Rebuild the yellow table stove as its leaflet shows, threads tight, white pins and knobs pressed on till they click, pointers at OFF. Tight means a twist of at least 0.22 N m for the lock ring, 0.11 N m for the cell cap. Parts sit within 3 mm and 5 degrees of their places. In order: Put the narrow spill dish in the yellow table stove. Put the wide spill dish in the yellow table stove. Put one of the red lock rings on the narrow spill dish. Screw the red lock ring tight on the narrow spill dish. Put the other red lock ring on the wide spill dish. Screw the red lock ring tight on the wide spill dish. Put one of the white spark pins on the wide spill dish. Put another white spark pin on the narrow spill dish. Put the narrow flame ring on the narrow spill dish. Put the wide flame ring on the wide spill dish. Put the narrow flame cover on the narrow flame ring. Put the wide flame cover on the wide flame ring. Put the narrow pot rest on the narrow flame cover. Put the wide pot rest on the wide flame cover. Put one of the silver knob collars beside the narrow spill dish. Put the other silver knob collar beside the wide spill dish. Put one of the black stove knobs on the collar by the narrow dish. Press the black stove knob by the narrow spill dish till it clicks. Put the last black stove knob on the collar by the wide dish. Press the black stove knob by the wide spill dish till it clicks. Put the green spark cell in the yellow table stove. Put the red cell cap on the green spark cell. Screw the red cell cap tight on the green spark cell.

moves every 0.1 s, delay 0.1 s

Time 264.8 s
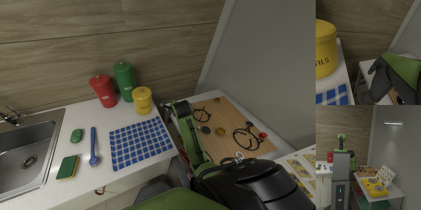C548 R517627351471595512539501592035t515512624i515582626m506543574r490540566e547631272 E482548

R540493519500519499500
R539493519500519499500
R539493519500520500500
R539493519500520500500
R540493519500519499500
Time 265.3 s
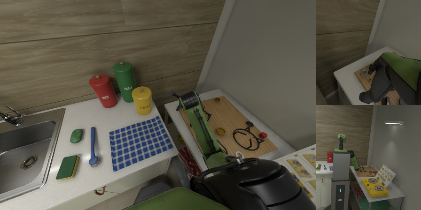C548 R537624361477595521568501573035t515512624i515582626m506543574r490540566e562624282 E482548

R541493520500519499500
R541493520500519499500
R542493520500520500500
R545492522501520500500
R547491523501519499500
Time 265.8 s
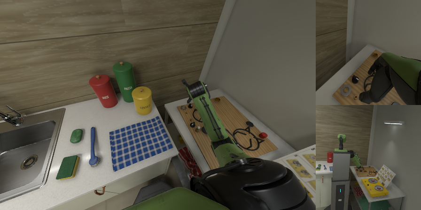C548 R558621372485595527589501546035t515512624i515582626m506543574r490540566e571615290 E482548

R549491524500518499500
R550491525500517499500
R551491526500514499500
R551491525500512499500
R551490525501509499500
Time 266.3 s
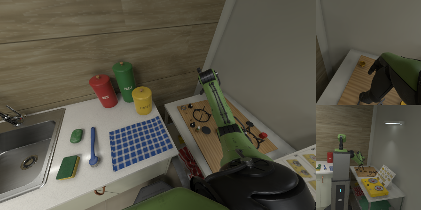C548 R583616386494595530598501518035t515512624i515582626m506543574r490540566e577603300 E482548

R551491525501506499500
R550491525
R548491524500499499500
R544492522500496499500
R539493519501495499500
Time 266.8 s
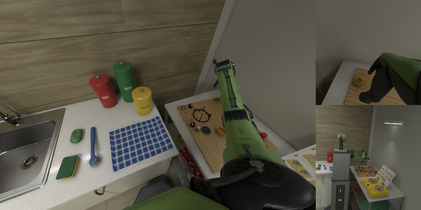C548 R609612399496595530599501512035t515512624i515582626m506543574r490540566e579590309 E482548

R532494517501494499500
R527495514501493499500
R521496511500493499500
R516497509500493499500
R508498506
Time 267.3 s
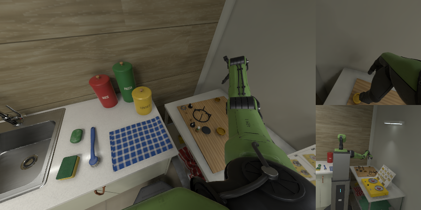C548 R624609406492595529597501522035t515512624i515582626m506543574r490540566e580577316 E482548

hold
hold
hold
R499500500500500500500
R500503500e500504500
R500510500e500510500
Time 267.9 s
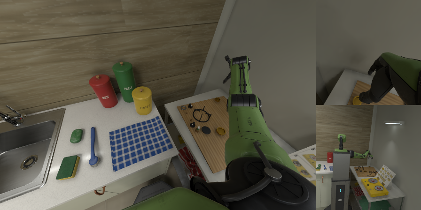C548 R625609407492595530597500525035t515512624i515582626m506543574r490540566e579574317 E482548

R500517500e500517500
R499522500e500522500
R499528500e500525500
R500528500e500525500
R500526500e500524500
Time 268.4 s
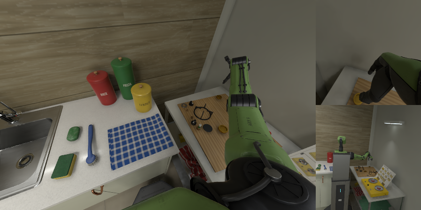C548 R625610407492595530597500525035t515512624i515582626m506543574r490540566e579574317 E482548

R500523500e500524500
R499523500e500524500
R499524500e500524500
R500522500e500523500
R500522499e500523500
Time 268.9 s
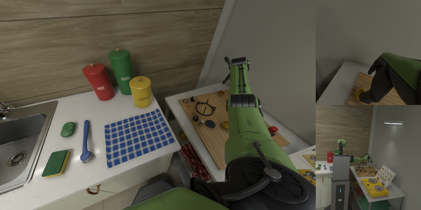C548 R625611407492595530597500525035t515512624i515582626m506543574r490540566e579574317 E482548

R500521499e500523500
R500522500e500523500
R500519500e500522500
R500513500e501517500
R500505500
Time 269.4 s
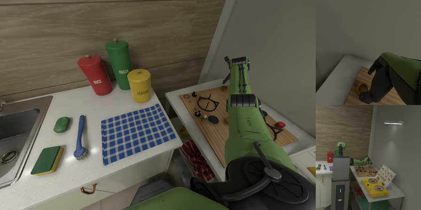C548 R625610407492595529597500525035t515512624i515582626m506543574r490540566e579574317 E482548

hold
hold
hold
hold
R499511501
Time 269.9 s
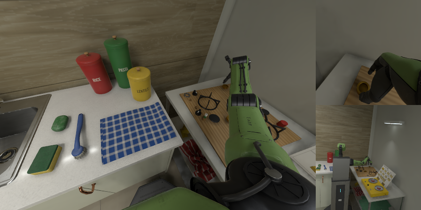C548 R625609407492595530597500525035t515512624i515582626m506543574r490540566e580574317 E482548

R499520501
R499523500
R500519500
R500515500
R500511500
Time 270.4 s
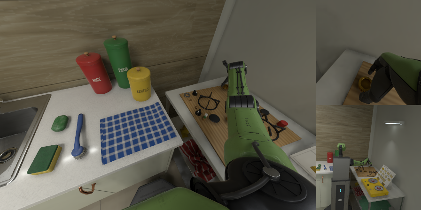C548 R625617407492595530597500525035t515512624i515582626m506543574r490540566e579576316 E482548

R500506500
R500502500500500499500
hold
hold
R500500500500500500500t500505500i500496500
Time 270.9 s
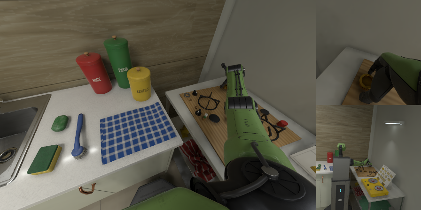C548 R625620407492595530597500526035t515512624i515582626m506543574r490540566e578577316 E482548

Rt500506500i500495500
hold
Rt500504500i500494500
Rt500504500i500494500
Ri500494500
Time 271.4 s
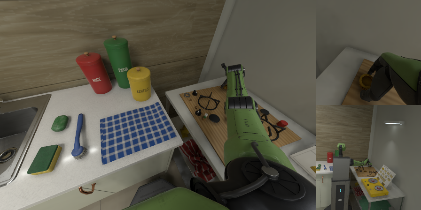C548 R625620407492595530597500526027t515518624i515576626m506543574r490540566e578577316 E482548

Rt500504500i500500499
Rt500503500i500495499
Rt501508499i501489498m500500498r500500498
Rt501513497i501483497m500500497r500500497
Rt501514497i502484497m500500497
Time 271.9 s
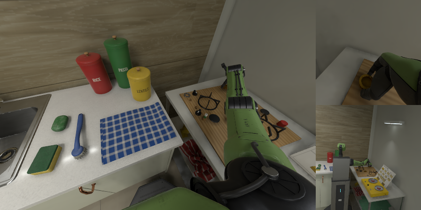C548 R625620407492595530597500526023t515520625i515572625m506543573r490541565e578577316 E482548

Rt501516497i502484497m500500497r500500497
Rm500500497r500500497
Rm500500497
Rm500500497r500501497
hold
Rm500500497r500501497
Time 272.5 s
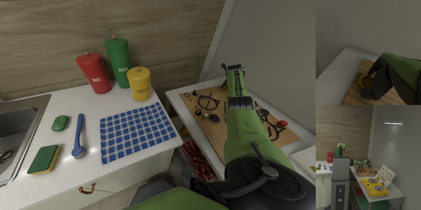C548 R625620407492595530597500526022t515520624i515571626m506543568r490541560e578577316 E482548

R499499500
hold
Rm500501498r500501498
hold
hold
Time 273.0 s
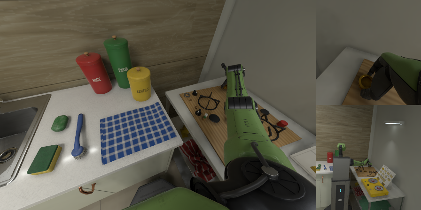C548 R625620407492595530597500526022t515520625i515571626m506544564r490542556e578577316 E482548

R500498500
R500494500e500494501
R500489500e500489500
R499483500e500483500
R499478500e500479500
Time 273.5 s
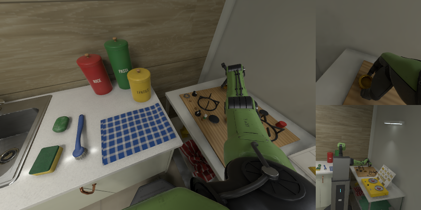C548 R625620407492595530597500526023t515520625i515571626m506544563r490543556e578578316 E482548

R499473500e500476500
R500470500e501475500
R500473499e501476500
R500475500e500476500
R500476500e500477500
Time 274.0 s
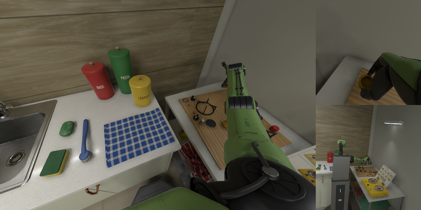C548 R625618407492595530597500526023t515520625i515571626m506544563r490543556e578577316 E482548

R500478500e500478500
R500478500e500478500
R499477500e500478500
R499478500e500478500
R499478499e500478500
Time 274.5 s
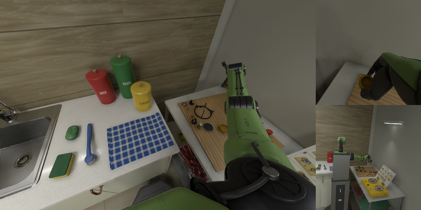C548 R625618408492595530597500526023t515520625i515571626m506544563r490543556e578578316 E482548

R500476499e500477500
R500476500e500476500
R500476500e500476500
R499476500e500476500
R499476500e500476500
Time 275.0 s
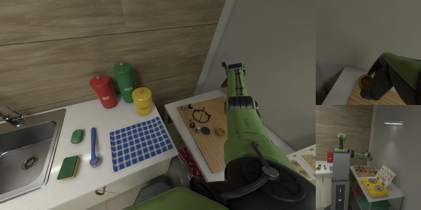C548 R625618407492595530597500526023t515520625i515571626m506544563r490543556e578578316 E482548

R500476500e500476500
R500477500e500477500
R500479499e500478500
R500484499e499480500
R499490500e499487500
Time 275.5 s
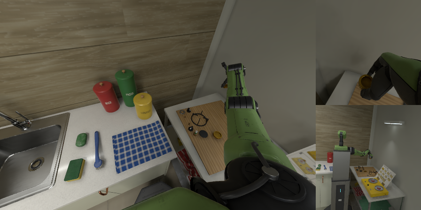C548 R625619407492595530597500526023t515520625i515571626m506544563r490543556e578578316 E482548

R499496500
hold
hold
hold
hold
R495501494500504500500
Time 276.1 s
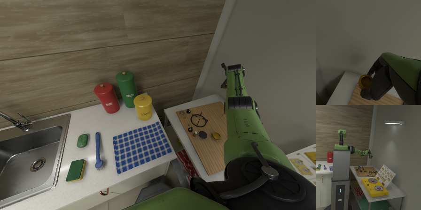C548 R625620407492595530597500526023t515520625i515571626m506544563r490543556e578577316 E482548

R490505488500508500500
R484509482500511500500
R480511478500512500500
R475514473500512500500
R472517469500512500500
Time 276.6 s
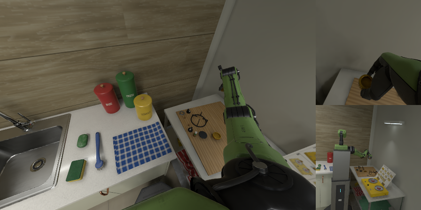C548 R620623402496595531599500514023t515520625i515571626m506544563r490543556e580588310 E482548

R468520465500512501500
R466521463499511501500
R465522461499509501500
R465522461499506501500
R464522461
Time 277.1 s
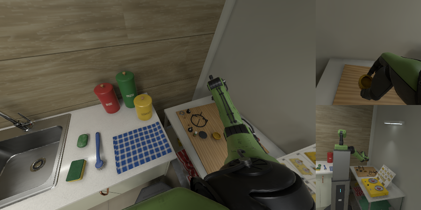C548 R604633383503595531600500492023t515520625i515571626m506544563r490543556e583602296 E482548

R465522461500499501500
R467521463500495500500
R469519466499492501500
R474516472499490501500
R480513479499490501500t503516497m500501499
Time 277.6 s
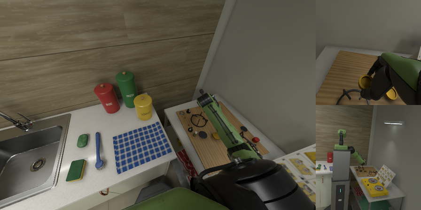C548 R587644363501595532600500496023t515520625i515571626m506544563r490543556e585612280 E482548

R488508489
R494503496
R498500500500499500500
hold
Rt500516496
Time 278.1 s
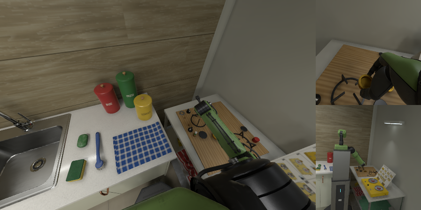C548 R582648357498595531600500505023t516520625i515571626m506545562r490543556e586614273 E482548

hold
hold
R499500501
hold
hold
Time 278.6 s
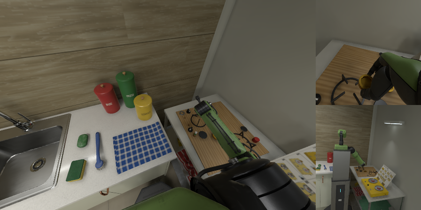C548 R582648357498595531600500505023t515520624i515571626m506545562r490543556e586614273 E482548

hold
B500500499
B500500494
B500500485
B500500476
B500500468
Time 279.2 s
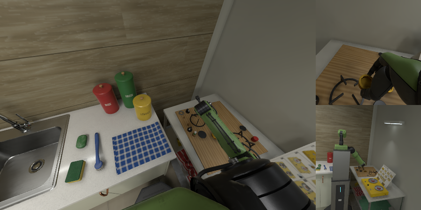C548 R582648357498595531600500505023t515520624i515571626m506545562r490543556e586614273 E482548

R500500499 B500500461
R500500499 B500500454
R500499499500501500500 B500500447
R500499499 B500500441
B500500435
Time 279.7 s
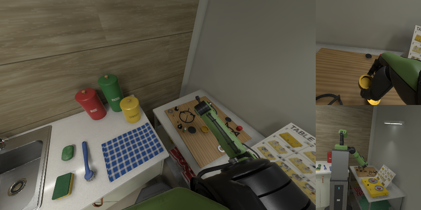C548 R582648357498595531600500505023t515520624i515571626m506545562r490543556e586614273 E482548

B500500429
B500500425
B500500421
R500499499 B500500418
B500500415
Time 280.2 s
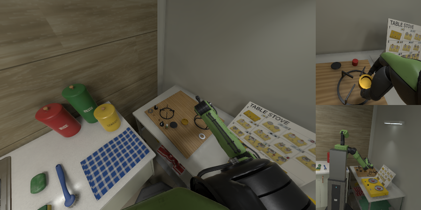C548 R582648357498595531600500505023t515520624i515571626m506545562r490543556e586615273 E482548

R501499499 B500500413
B500500411
B500500411
B500500411
B500500412
